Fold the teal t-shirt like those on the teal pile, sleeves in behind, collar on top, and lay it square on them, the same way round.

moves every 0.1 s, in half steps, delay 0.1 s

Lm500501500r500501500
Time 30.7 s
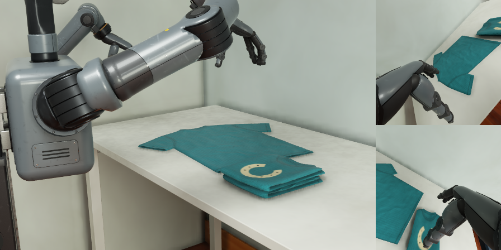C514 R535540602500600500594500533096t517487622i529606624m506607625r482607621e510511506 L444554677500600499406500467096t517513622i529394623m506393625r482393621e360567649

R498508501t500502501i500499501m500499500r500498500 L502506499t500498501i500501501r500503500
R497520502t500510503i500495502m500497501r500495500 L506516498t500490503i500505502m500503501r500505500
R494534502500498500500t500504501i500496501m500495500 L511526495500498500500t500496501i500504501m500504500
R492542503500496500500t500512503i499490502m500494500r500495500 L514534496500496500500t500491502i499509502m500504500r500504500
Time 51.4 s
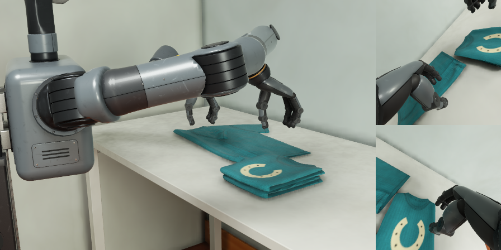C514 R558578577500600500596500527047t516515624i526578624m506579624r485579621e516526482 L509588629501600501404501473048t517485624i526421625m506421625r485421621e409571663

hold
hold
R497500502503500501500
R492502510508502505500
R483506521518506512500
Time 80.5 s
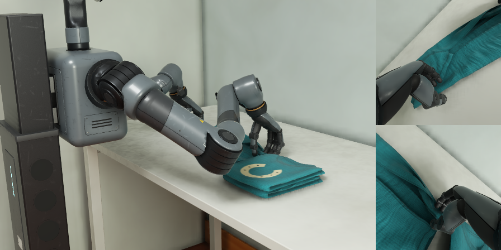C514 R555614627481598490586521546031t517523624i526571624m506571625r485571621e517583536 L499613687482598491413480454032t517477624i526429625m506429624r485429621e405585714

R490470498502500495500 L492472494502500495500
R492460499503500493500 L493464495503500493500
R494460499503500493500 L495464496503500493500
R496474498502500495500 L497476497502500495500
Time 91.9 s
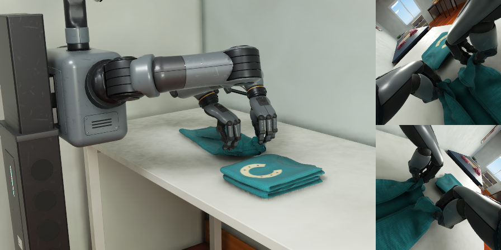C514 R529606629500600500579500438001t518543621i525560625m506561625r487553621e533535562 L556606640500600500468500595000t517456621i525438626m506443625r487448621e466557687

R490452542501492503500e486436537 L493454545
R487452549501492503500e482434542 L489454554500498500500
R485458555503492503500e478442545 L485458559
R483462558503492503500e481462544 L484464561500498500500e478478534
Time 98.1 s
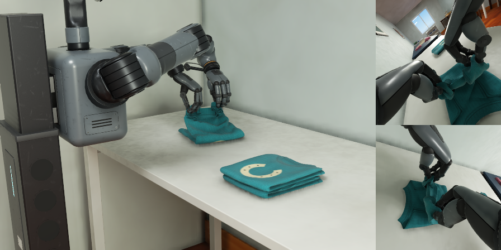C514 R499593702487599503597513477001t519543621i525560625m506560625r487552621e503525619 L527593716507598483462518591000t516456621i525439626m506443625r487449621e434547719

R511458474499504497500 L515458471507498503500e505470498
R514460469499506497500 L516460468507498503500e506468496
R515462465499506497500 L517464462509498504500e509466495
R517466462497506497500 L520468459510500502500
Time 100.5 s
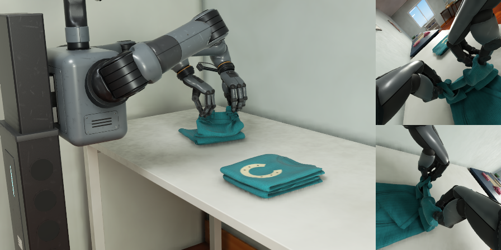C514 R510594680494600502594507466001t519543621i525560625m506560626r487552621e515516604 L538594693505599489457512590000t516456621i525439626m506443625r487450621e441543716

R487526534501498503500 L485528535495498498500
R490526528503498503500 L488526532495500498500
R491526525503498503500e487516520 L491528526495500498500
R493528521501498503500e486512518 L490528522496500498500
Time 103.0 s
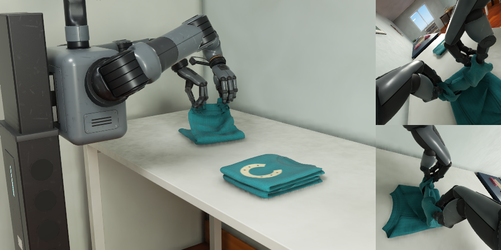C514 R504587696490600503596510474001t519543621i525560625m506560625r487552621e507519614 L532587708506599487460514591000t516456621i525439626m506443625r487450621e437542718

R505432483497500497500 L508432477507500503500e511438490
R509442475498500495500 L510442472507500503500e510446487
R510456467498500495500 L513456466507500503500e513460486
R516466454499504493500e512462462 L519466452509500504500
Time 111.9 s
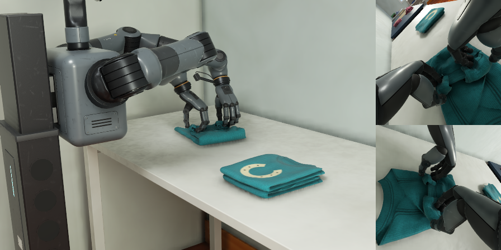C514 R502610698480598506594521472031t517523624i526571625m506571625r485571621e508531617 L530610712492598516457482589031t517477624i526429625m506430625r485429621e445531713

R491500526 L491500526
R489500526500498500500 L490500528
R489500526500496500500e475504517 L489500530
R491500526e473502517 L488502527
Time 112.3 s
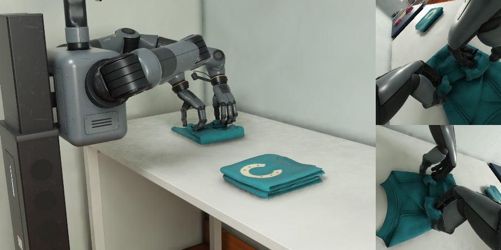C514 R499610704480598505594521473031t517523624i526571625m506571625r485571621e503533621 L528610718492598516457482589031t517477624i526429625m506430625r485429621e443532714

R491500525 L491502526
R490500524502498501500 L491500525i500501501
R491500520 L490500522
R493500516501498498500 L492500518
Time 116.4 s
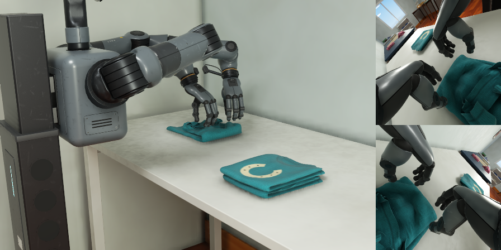C514 R512603684492600506579510439043t516517624i526576625m506577625r485577621e512526612 L537603704498600508485491599044t516483624i526423625m506423625r485423621e454535705

R511512479498510499500 L507510484500506500500
L504506491
hold
R500500500
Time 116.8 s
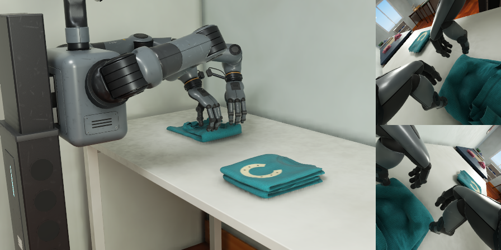C514 R515605680494600506574509434043t516517624i526576625m506577625r485577621e514526609 L538605700498600509490491599044t516483624i526423625m506423625r485423621e457537703

hold
L500500500
R502504501e496496505 L502504496
R505508504 L505508493
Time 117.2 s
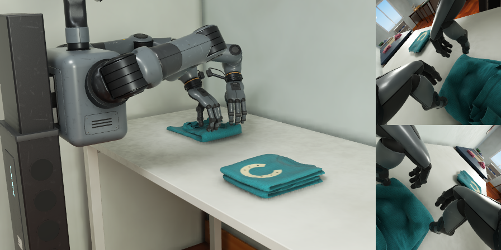C514 R515605680494600506574509434043t516517624i526576625m506577625r485577621e514526609 L538605700498600509490491599044t516483624i526423625m506423625r485423621e457537703

R505512504 L507510490500498500500
R505516504 L507514490
R504520502 L504518491
R502520501 L502520495
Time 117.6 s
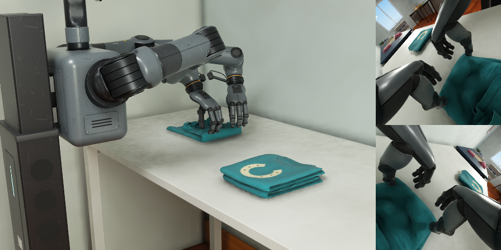C514 R516608681493600506574509434043t516517624i526576625m506577625r485577621e513527610 L540608698498600508489491599044t516483624i526423625m506423625r485423621e458538702

R502520501 L502520496
R502518501 L501520498e503504493
R500516500 L500518500
R500512500 L500514500
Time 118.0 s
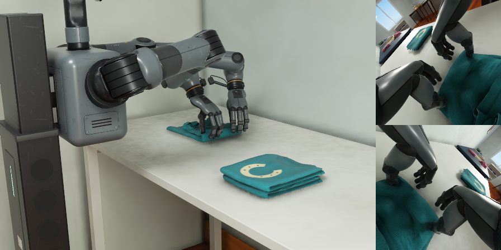C514 R516612681494600506574509434043t516517624i526576625m506577625r485577621e513530611 L540612698498600508489491599044t516483624i526423625m506423625r485423621e459540701

R500506500
R500502500 L500502500
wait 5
L500500500
R500502500 L500502500
R500504500 L500506500
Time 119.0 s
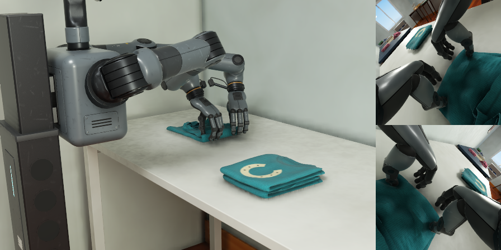C514 R516614681494600506574509434043t516517624i526576625m506577625r485577621e513531611 L540614698498600508489491599044t516483624i526423625m506423625r485423621e459541700

R498506499 L500506500
R500506500 L500506500
R500506500 L500506500
R500506500 L500506500
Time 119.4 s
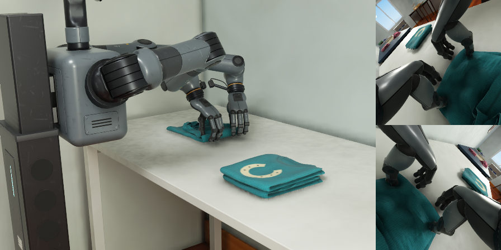C514 R516615681493600506574509434043t516517624i526576625m506577625r485577621e513531612 L540615698498600509489491599043t516483624i526423625m506423625r485423621e459542700

R497506501 L500506500
R499506502 L500504500500498500500t501501499
R500506500 L500504500
R500506500 L499504502
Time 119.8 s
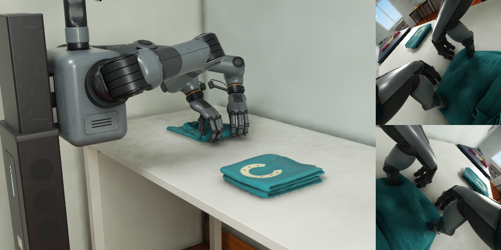C514 R516616681494600506574509434043t516517624i526576625m506577625r485577621e513532612 L540616697498600509488491599044t517483624i526423625m506423625r485423621e459542700

Rt501499500
hold
Lt501501501
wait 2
R500504500
L499504502
hold
R500506500
L501506503
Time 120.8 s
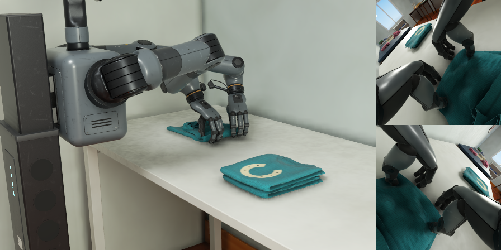C514 R516616681493600506574509434043t517517623i526576625m506577625r485577621e513533612 L540616698499600509488491599044t517484624i526423625m506423625r485423621e459542700

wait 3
R499506502 Lt500501500
L500506500
hold
L499506502
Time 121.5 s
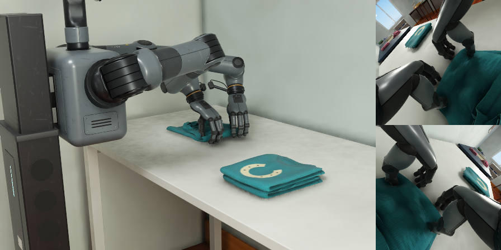C514 R516616681493600507574509434043t517517623i526576625m506577625r485577621e513533612 L540616697499600509488491599044t517484623i526423625m506423625r485423621e460543700

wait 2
Rt501500501i500499500m500499500r500499500 Lt500499501i500501500m500501500r500501500
R499506502t500503500i500498500r500495500 Lt500497500i500502500r501506500
R498506504t500501500i500499500r500497500 L500506504t500499500i500501500r500503500
R496506505t500501500i500499500m500499500r500496500 L499508506t500499500i500501500m500501500r500503500
Rt501512498i499493499m500496499r500496500 L499508506t501488498i499507499m500504499r500503500
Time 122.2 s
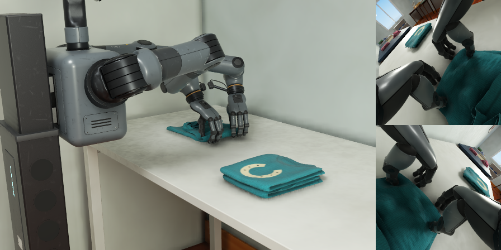C514 R516616681493600507574509434041t516518624i526575625m506576625r485573621e513533612 L540616698499600509488491599042t517482624i526425625m506424625r485427621e459543700

R497506503t500502500i500496500m500497500r500497500 L499506506t500498500i500503500m500503500
R496506505t500503500i500495500m500495500r500497500 L499506506t500497500i500504500m500505500r500503500
Rt500502500i500497500m500496500r500497500 L500506504t500498500i500503500m500504500r500503500
R497506503t500502501i500496500m500495500r500496500 L500508504t500497501i500504500m500505500r500504500
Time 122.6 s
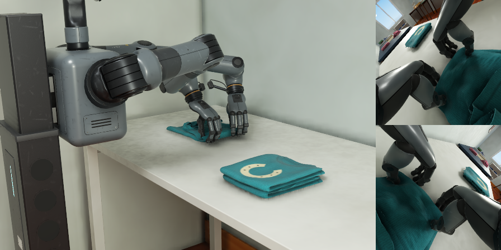C514 R515616682493600507574509434032t516523623i526570625m506572625r485570621e512533613 L540616699499600509488491599033t517477623i526429624m506427625r485430621e460543700

R496506505t500502501i500496500m500495500r500496500 L499508506i500504500m500505500r500504500
Rt500503500i500496500m500495500r500496500 Lt500497500i500504500m500505500r500504500
R497506503t500503500i500495500m500495500r500496500 L498508505t500496500i500504500m500505500r500504500
R496506505t500503500i500495500m500496500r500496500 L499508506i500504500m500505500r500504500
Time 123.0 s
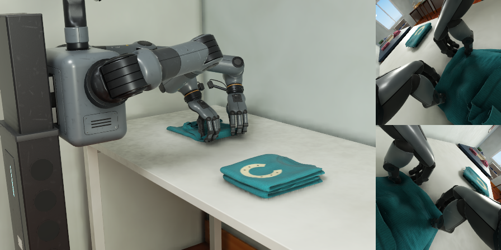C514 R514616683493600507574509434023t517527623i525566625m506566624r486565621e512533613 L540616700499600509488491599024t517474623i525433625m506434624r486435621e460543699

R496506505i500495500m500496500r500496500 Lt500497500i500505500m500505500r500504500
R496506505t500503501i500495500m500496500r500497500 L500506504t500497500i500505500m500504500r500504500
Rt500503501i500495500m500495500r500496500 L499508506t500496500i499506500m500504500r500504500
R496506505t500504500i500495499m500495499r500496500 L499508506i499506500m500504500r500504500
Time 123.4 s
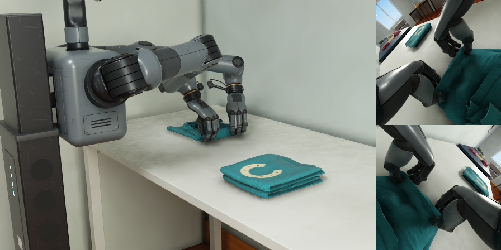C514 R513616683494600507574509434015t516530623i525561625m506562625r486560621e511533614 L540616701499600509488491599016t517470623i525437625m506440625r486439621e460543699

Rt500506499i499493499m500494499r500495500 L499506506t500496500i499507499m500505500r500505500
R494506504t500507499i499493499m500494499r500495500 L499508506t500496500i499508499m500505500r500505500
R496506505t500503500m500495500r500495500 L500508504t500495500i499508499m500506500r500505500
Rt500499500i499493500m500495500r500495500 Lt500495500i500503499m500506499r500505500
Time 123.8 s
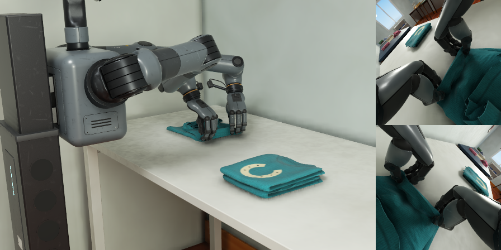C514 R513616684494600507574509434007t517533624i524557625m506557625r487555621e511534614 L539616702499600509488491599009t517467624i525441626m506444625r487445621e460544699

Rt500499500i499493499m500494500r500495500 L500506504t500499500m500507499r500505500
Ri499492498m500493499r500496500 Lt501494498i499507498m500504498r500505500
Rt500506498m500497498r500497500 Lt502479493i499517495m500508496
Rt502523493i499487495m500494496 L501508503t504465484i498524490m500511493
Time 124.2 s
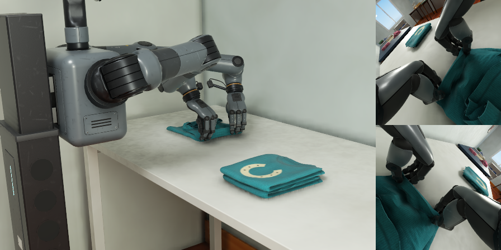C514 R513616684494600506574509433005t517531624i524553626m506552626r487549621e511534615 L540616702499600509488491599007t517467624i524442626m506447626r487451621e460544699

Rt504536485i498479491m500490494 Lt505460479i498525487m500513492
Rt506541480i498475488m500487493 Li498525487
Ri498474487
Rt506541479m500486493 Lm500514493
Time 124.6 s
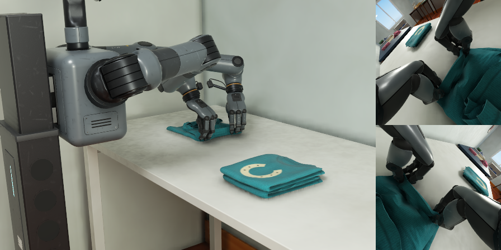C514 R513616684494600506574509434003t516533624i524552625m506553625r487548621e510534615 L539616702499600509488491599002t517464623i524445625m506446625r487453621e460544699

hold
Ri498474487m500485492
R496502498t506541479 L500502500t506461480m500515492
R497494497497498501500 L500494500
R499484497498496499500 L502484501498500499500i498526488
R499476497498494499500 L503474499
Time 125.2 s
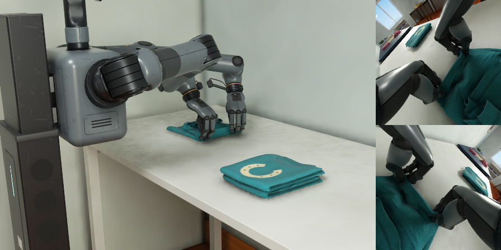C514 R513615684494600506574509434002t516534624i524552625m506553626r487548621e511533615 L539615702498600509488491599002t517464623i524445625m506446626r487452621e459543700

R498468495498494499500 L501468498498498499500i498527487
R499464493498494499500 L502464496
R499464493498494499500 L503462497498498499500m500516492
R501464494498494499500 L503460497
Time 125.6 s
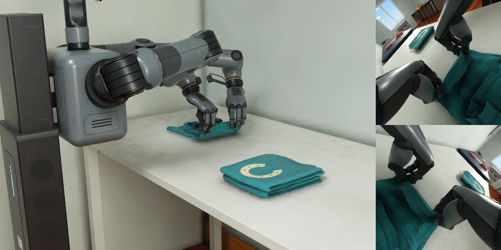C514 R513609683495600505577507437002t516534624i524552625m506553626r487548621e512529613 L540609701498600507487493599002t517463623i524445626m506446626r487453621e458541701

R501466494498494499500 L503462499498498499500i498528486
R501466494498494499500 L503466499498498499500t506461479i498528487
R498472495498494499500 L503472499e498482499
R498478495498496499500 L503476499499498497500e497482503
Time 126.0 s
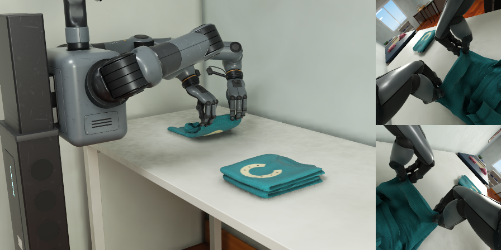C514 R514602682495600503580506440002t516534624i524552625m506553626r487548621e513525611 L540602701499600506486494599002t517464623i524445626m506447626r487453621e457537702

R499488497 L503484499
L500494500
R498498499
hold
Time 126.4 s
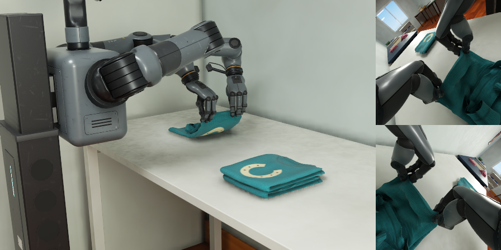C514 R514599682496600503581505441002t516534624i524552625m506553626r487548621e513523610 L540599700499600505485495599001t517464623i524446626m506447626r487453621e456535703

hold
hold
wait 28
R499490497500498500500 L503486499500500500500
R501480494 L503476497
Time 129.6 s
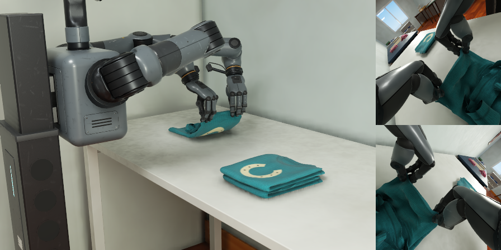C514 R514599682496600503581505441002t516534624i524552625m506553626r487548621e513523610 L540599700499600505485495599001t517464623i524446626m506447626r487453621e456535703

R502472490498498499500e500478491 L505468493498498499500
R503466488498496499500e493462490 L504464491
R505458489498496499500e490452489 L503458493498496499500
R504454486499496497500e493458486 L503452493498496499500t506460479
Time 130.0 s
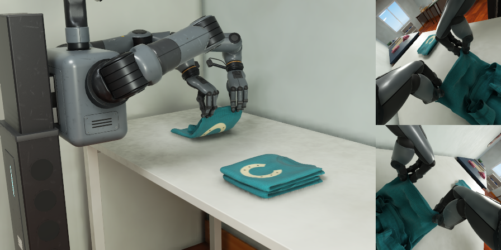C514 R515593680497600502582504442002t516534624i524552625m506553626r487548621e513518608 L541594699499600504484496599001t517464623i524446626m506447626r487453621e456533703

R506450485499494497500e497462481 L504448491498496499500
R506448485496492498500e494458480 L505446489498494499500
R509446484496494498500e487450479 L505442489496494498500
R507446484499494497500e491456476 L504442491496492498500
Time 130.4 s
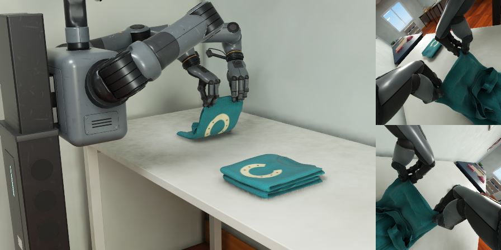C514 R517583677498600501584502446002t517534624i524552625m506553626r487548621e511509604 L541583697499600502480498598001t517464624i524445626m506447626r487453621e455528703

R507442484499492497500e497466472 L503440493496492498500
R509442484497490497500e490462474 L504440491498492499500
R509444484497490497500e483454475 L504440491498492499500e493484501
R507446484499490497500e486458472 L503440493496490498500
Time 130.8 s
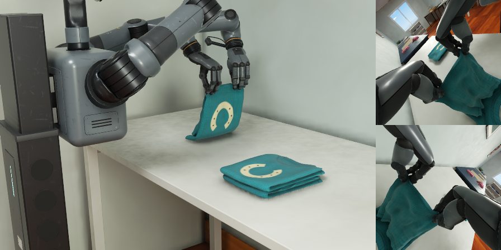C514 R519571674500600499587499451002t517534624i524552625m506553626r487548621e509501599 L542571695500600500475500597001t516463624i524445626m506447626r487453621e454523703

R507448484499490497500 L501444494496490498500
R509450484498490499500 L501448494498490499500
R508452486498490499500 L502450495498490499500
R506456485499490497500 L502454495498488499500
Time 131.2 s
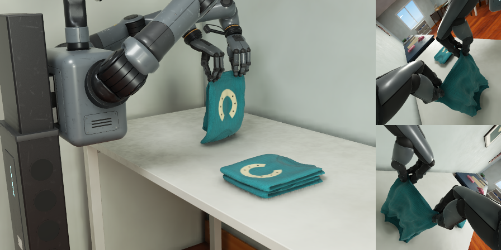C514 R521560671502600499590497457002t517534624i524552625m506553626r487548621e508494593 L542560693501600498468502595001t516463624i524445626m506447626r487453621e452520703

R506462487499490497500 L500458496498490499500
R504466491499490497500 L499464497498492499500
R503472493499492497500 L501472498498492499500
R505480493 L501476498499494497500
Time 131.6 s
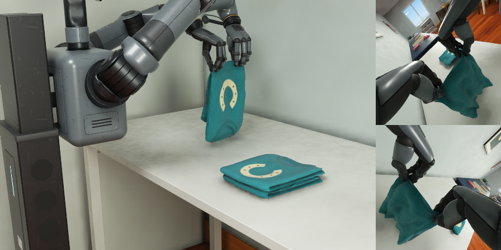C514 R522551668504600498593495464002t517534624i524552625m506553626r487548621e508491588 L543551692501600496461504592001t516463624i524445626m506447626r487453621e450516703

R502490495500498500500
L500494500500498500500
hold
R500500500 L501500503
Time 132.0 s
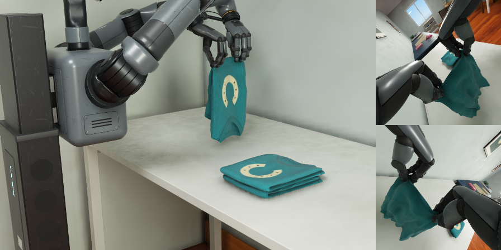C514 R523548667505600498594495466002t517534624i524552625m506553626r487548621e508490586 L543548692502600496458505591001t516463624i524445626m506447626r487453621e449515703

hold
hold
hold
hold
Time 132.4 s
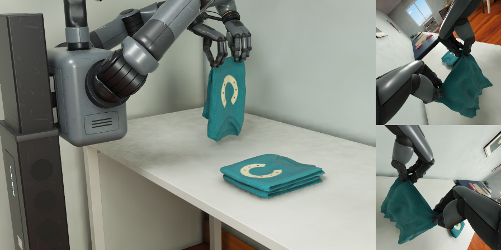C514 R523548667505600498594495466002t517534624i524552625m506553626r487548621e508490586 L543548692502600495458505591001t516463624i524445626m506447626r487453621e449515703

hold
hold
hold
hold
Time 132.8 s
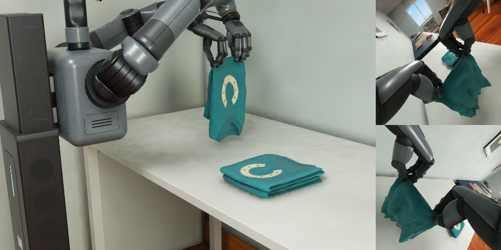C514 R523548667505600498594495466002t517534624i524552625m506553626r487548621e508490586 L543548692502600495458505591001t516463624i524445626m506447626r487453621e449515703

hold
hold
hold
hold
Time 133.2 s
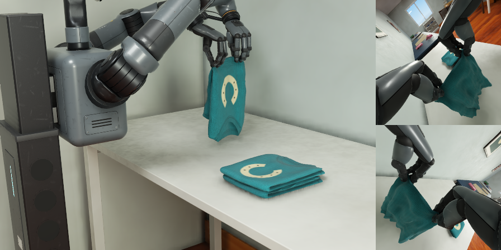C514 R523548667505600498594495466002t517534624i524552625m506553626r487548621e508490586 L543548692502600495458505591001t516463623i524445626m506446626r487453621e449515703

hold
hold
Li498528486
hold
hold
Lm500517491
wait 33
R504498500498494499500 L501496503500496500500e495492498
R510496498498490499500 L500494504498490499500
R514492497500486500500 L501492507499486497500
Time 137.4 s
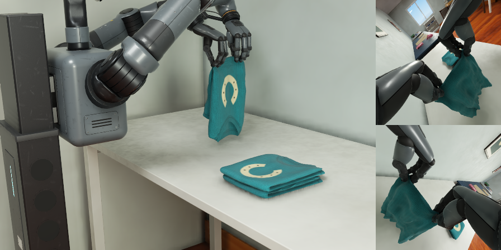C514 R524548667505600498595494469002t517534624i524552625m506553626r487548621e508490586 L543548692502600495456505590001t516463623i524446626m506446626r487453621e449514703

R514492497500484500500 L500492509499486497500
R519492497501482498500e505496478 L500490509498484499500
R521492496499480497500 L500490509498480499500
R523490497499478497500 L500488509498478499500
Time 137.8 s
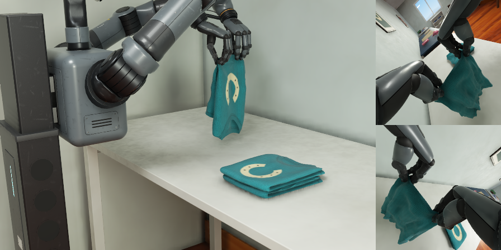C514 R527546667506600498598494480002t517534624i524552625m506553626r487548621e509490582 L543546694503600494446507584001t516463623i524446626m506446626r487453621e446513706

R523490497501476498500 L500490509498476499500
R527492499501476498500 L500492509499474497500
R529494499501474498500 L500492509499474497500e469482511
R530496500499472497500 L500494509499472497500e470480509
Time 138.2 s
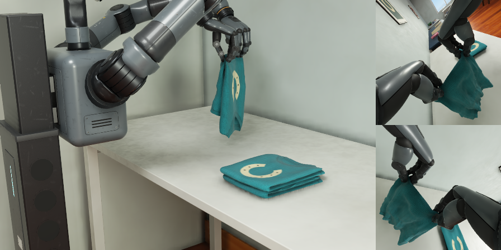C514 R533544667508600499600492498002t517534624i524552625m506553626r487548621e512490576 L543544696506600494432508572001t515463623i524446626m506446627r487453621e440511709

R530496500502470496500 L501494507499472497500e471482507
R533498499502468496500 L499498506499470497500
R535500500501468498500 L499498506499468497500
R536502503501468498500 L500498504499468497500
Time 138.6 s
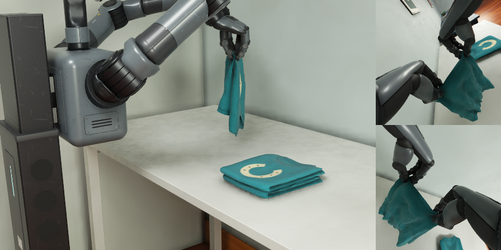C514 R539543667510599502597490520002t518534624i524552625m506553626r487548621e515493570 L544544697508600495418510556001t515463623i524446626m506446627r487453621e434507710

R536502503502466496500m500485492 L500498504497468497500
R538502503502466496500e512514468 L500500504497466497500
R538500503502466496500 L499500502499466497500e476468490
R538500508503466497500 L500500500501466498500
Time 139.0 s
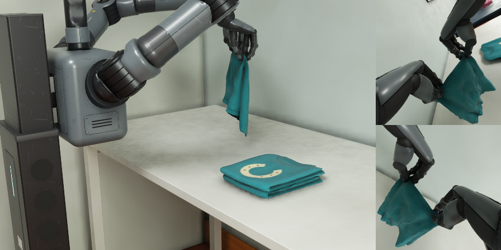C514 R547543668511599504589488543002t518534624i524552626m506553626r487548621e518496563 L544543699512599496407513533001t515463623i524446626m506446627r487452621e428503711

R537500510503466499500 L500500500501466498500
R537500510503466499500 L501500498499466497500
R536500512503466497500 L501498498499466497500
R536500512503466497500 L502498496499464497500e494460469
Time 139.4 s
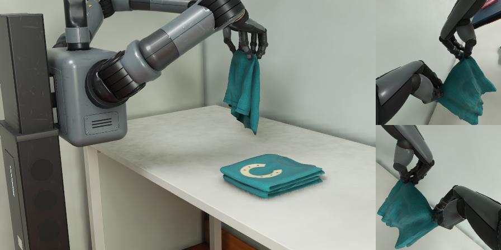C514 R555543670511599509576486564002t518534624i524553626m506552626r487548621e521500559 L544543699514599499401514509000t514463623i524447626m506446627r487452621e424496707

R536500512503466497500i498473486 L502500495500466496500
R536500512503466499500 L503500493500466496500
R534500513503468499500 L503500493501468498500
R531500514503468499500e508514506 L505500493501468498500
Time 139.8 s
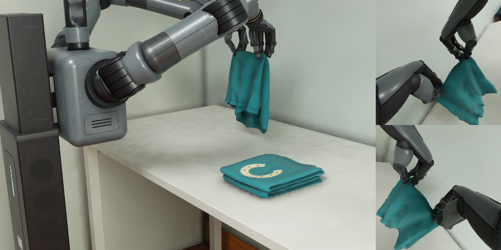C514 R562543673510599513558484580002t519535624i524553626m506552626r487548621e524504558 L545543698517599503403517484000t514463623i524447626m506446627r487452621e423488701

R530500511503470497500e509514510 L504500495501470498500e510488482
R527500512503472497500e510518513 L503498493501470498500
R525502513503472499500e512522518 L503500493499472497500e514500493
R522498514503472499500t504540479 L506500492499474497500e514506497
